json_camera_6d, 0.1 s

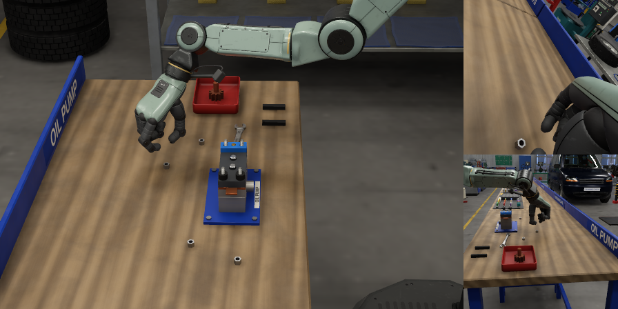R -158 -19 1811, 3 83 55, -74 39 -55, 14, tips 22 33 129, 23 80 130, 8 52 90, -14 49 79. Base. Camera 1859, -2 -83 -56
{"arm": {"position": [-0.158, -0.019, 1.811], "rotation": [0.674, 0.394, -0.625, -0.738, 0.389, -0.551], "gripper": 0.014, "thumb": [0.022, 0.033, 0.129], "index": [0.023, 0.080, 0.130], "middle": [0.008, 0.052, 0.090], "ring": [-0.014, 0.049, 0.079]}, "base": [0.000, 0.000, 0.000]}

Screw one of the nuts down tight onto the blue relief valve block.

{"arm": {"position": [-0.158, -0.002, 1.822], "rotation": [0.674, 0.401, -0.620, -0.738, 0.385, -0.554], "gripper": 0.014, "thumb": [0.022, 0.033, 0.129], "index": [0.023, 0.079, 0.130], "middle": [0.008, 0.052, 0.090], "ring": [-0.014, 0.049, 0.079]}, "base": [0.000, 0.000, 0.000]}
